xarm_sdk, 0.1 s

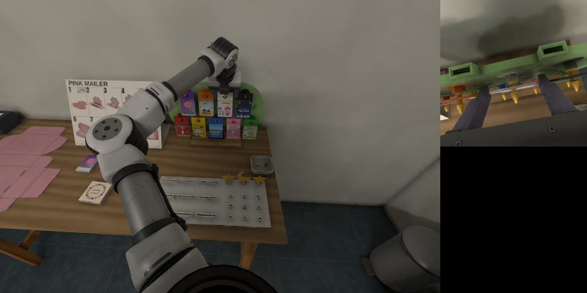R 933 2 1026, 52 -2 -85, -3 -100 1, 69. Base. Camera 252 2 1400, 72 2 -69, 3 -100 0
arm.set_servo_cartesian([933.4, 2.1, 1025.9, 179.4, -31.5, -1.5])
arm.set_gripper_position(536)
base.move(0.0, 0.0, 0.0)

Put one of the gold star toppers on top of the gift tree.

arm.set_servo_cartesian([916.4, 2.6, 1032.9, 179.4, -31.5, -1.0])
arm.set_gripper_position(312)
